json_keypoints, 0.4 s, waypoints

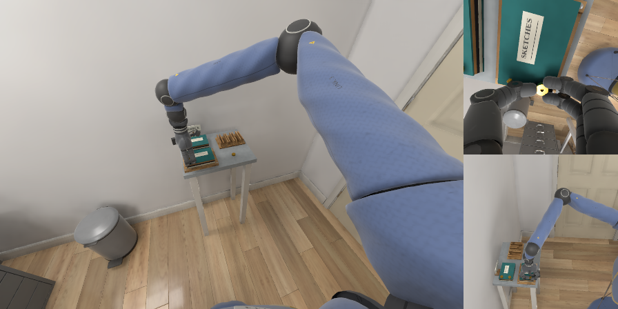R 753 132 45, 0 0 -100, -94 -35 0, 8, tips 0 -17 159, 15 13 159, -15 14 160. Base. Camera 142 -13 588, 75 -10 -65, -13 -99 0
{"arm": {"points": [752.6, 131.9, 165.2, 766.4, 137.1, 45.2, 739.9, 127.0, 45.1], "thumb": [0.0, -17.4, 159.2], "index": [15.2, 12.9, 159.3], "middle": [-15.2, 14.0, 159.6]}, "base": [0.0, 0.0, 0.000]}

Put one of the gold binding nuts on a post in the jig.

{"arm": {"points": [750.5, 131.1, 165.0, 760.0, 126.8, 45.0, 741.9, 135.3, 44.9], "thumb": [0.0, -11.5, 156.5], "index": [15.2, 9.4, 157.3], "middle": [-15.2, 8.8, 157.0]}, "base": [-0.2, 0.1, 0.000]}
